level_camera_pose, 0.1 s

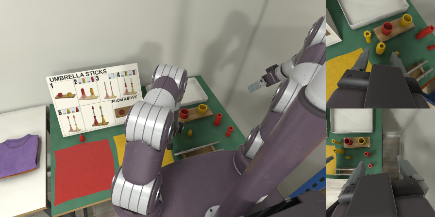R 465 629 741, -24 87 43, 87 0 49, 94. L 98 815 656, 21 71 68, 95 1 -30, 62. Base. Camera 1680, 4 74 68, 100 -5 0
R616657435476587543587500549094 L525704414521571568595501470062 B500500500

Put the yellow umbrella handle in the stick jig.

R616657436 L525704414520571568596500471062
